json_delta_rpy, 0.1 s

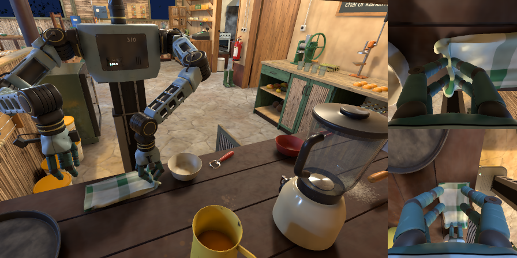R 492 -228 999, 0 0 -100, -100 0 0, 30, tips 19 -23 131, 19 23 131, -19 23 131, -19 -23 131. L 479 7 879, 0 0 -100, -1 -100 0, 0, tips 19 2 131, 19 -13 130, -19 -9 128, -19 7 128. Camera 1038 -49 1400, -80 33 -50, 37 93 2

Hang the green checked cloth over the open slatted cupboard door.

{"left": {"position": {"x": -2.9, "y": 0.0, "z": 17.4}}}
